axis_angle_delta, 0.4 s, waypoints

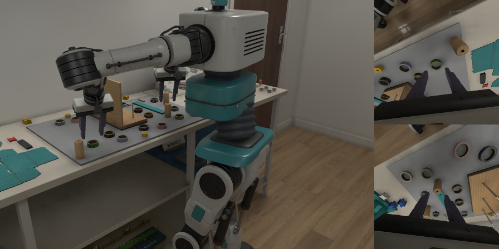R 383 -146 898, 30 -27 -91, 68 73 1, 50. L 433 269 861, 37 -20 -91, 46 89 0, 56. Base. Camera -456 1039 1359, 49 -79 -38, -85 -53 2

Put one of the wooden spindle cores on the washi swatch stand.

right position: -0.2 0.0 -5.5; rotation: -0.69 0.72 0.03 0.7
base: 0.0 0.0 0.0
